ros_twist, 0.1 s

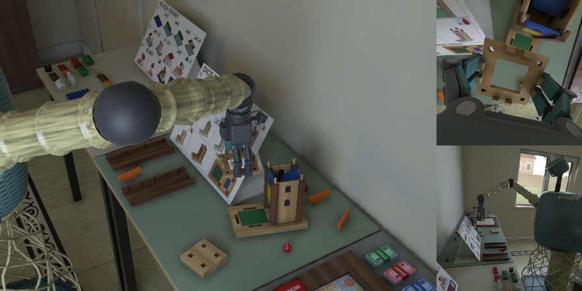R 729 -297 210, 0 0 -100, -21 -98 0, 97. Base. Camera 216 -1400 1140, 31 75 -58, 92 -39 -2

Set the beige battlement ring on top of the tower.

twist: {linear: {x: 0.229, y: -0.122, z: 0.074}, angular: {x: 0.00, y: 0.00, z: 0.00}}
gripper: {position: 0.088}
cmd_vel: {linear: {x: 0.000, y: 0.000}, angular: {z: 0.00}}
